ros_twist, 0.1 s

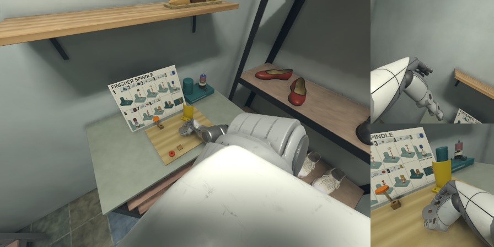R 403 -440 26, 62 34 -71, 48 -88 0, 28, tips 13 18 134, 16 78 135, 7 47 73, -11 44 65. L 505 108 561, 48 -77 -43, -88 -42 -22, 104, tips 9 10 133, 25 -112 135, 6 -113 135, -11 -113 131. Base. Head -53 50. Camera 99 -61 674, 38 -51 -77, -80 -60 0

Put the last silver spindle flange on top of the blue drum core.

right_twist: {linear: {x: -0.001, y: 0.000, z: 0.109}, angular: {x: 0.00, y: 0.00, z: 0.00}}
right_gripper: {position: 0.013}
right_thumb: {thumb_x: 0.000, thumb_y: 0.000, thumb_z: 0.000}
right_index: {index_x: 0.000, index_y: 0.000, index_z: 0.000}
right_middle: {middle_x: 0.000, middle_y: 0.000, middle_z: -0.009}
right_ring: {ring_x: 0.000, ring_y: 0.001, ring_z: -0.009}
left_twist: {linear: {x: 0.000, y: 0.000, z: 0.000}, angular: {x: 0.00, y: 0.00, z: 0.00}}
left_gripper: {position: 0.104}
left_thumb: {thumb_x: 0.000, thumb_y: 0.000, thumb_z: 0.000}
left_index: {index_x: 0.000, index_y: 0.000, index_z: 0.000}
left_middle: {middle_x: 0.000, middle_y: 0.000, middle_z: 0.000}
left_ring: {ring_x: 0.000, ring_y: 0.000, ring_z: 0.000}
cmd_vel: {linear: {x: 0.000, y: 0.000}, angular: {z: 0.00}}
head: {pan: 0.00, tilt: 0.00}
